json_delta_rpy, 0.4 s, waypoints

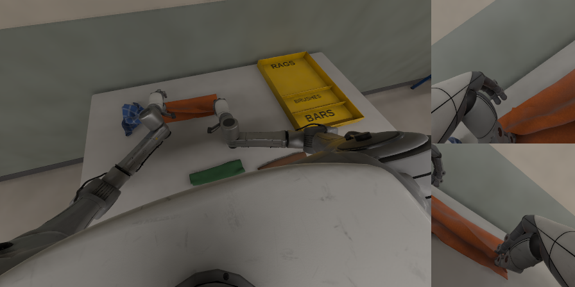R 605 -184 826, 55 -4 -84, 83 -12 55, 0, tips 17 42 135, 26 53 135, 6 51 135, -11 47 60. L 726 77 835, 47 -10 -88, -87 12 -48, 64, tips 12 -9 133, 26 -89 135, 7 -89 135, -11 -43 71. Base. Camera 114 -20 1461, 41 -14 -90, -31 -95 0

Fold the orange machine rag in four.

{"right": {"position": {"x": 0.1, "y": -0.1, "z": 0.0}, "thumb": {"thumb_x": 2.6, "thumb_y": 21.0, "thumb_z": -7.5}, "index": {"index_x": -3.5, "index_y": -10.1, "index_z": -4.0}, "middle": {"middle_x": -0.2, "middle_y": -8.9, "middle_z": -5.1}, "ring": {"ring_x": 0.0, "ring_y": 0.1, "ring_z": 0.0}}, "left": {"position": {"x": 4.5, "y": 0.1, "z": 1.8}, "rotation": {"roll": 0.5, "pitch": 1.3, "yaw": 0.0}, "grip": 0.60, "thumb": {"thumb_x": -0.2, "thumb_y": -1.7, "thumb_z": 0.9}, "index": {"index_x": 0.2, "index_y": 0.7, "index_z": 0.4}, "middle": {"middle_x": -0.6, "middle_y": -0.4, "middle_z": -0.1}, "ring": {"ring_x": 0.0, "ring_y": -0.8, "ring_z": -0.3}}, "base": {"forward": 0.0, "left": 0.1, "turn_left": 0.0}}
